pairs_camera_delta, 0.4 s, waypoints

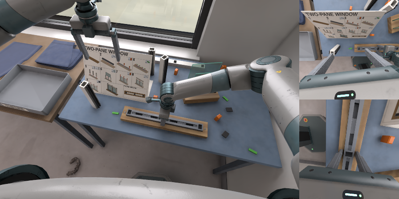R 80 112 839, 0 55 84, 23 -82 53, 54. L -205 -185 637, 0 54 84, 100 7 -4, 128. Base. Head 5 57. Camera 808, 0 -54 -84

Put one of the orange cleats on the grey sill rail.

R: position x=+3 y=-9 z=-14 | L: position x=+0 y=+0 z=+0 rotation rx=+0.0 ry=-0.1 rz=+0.0 | base forward=+0 left=+0 turn_left=+0.0
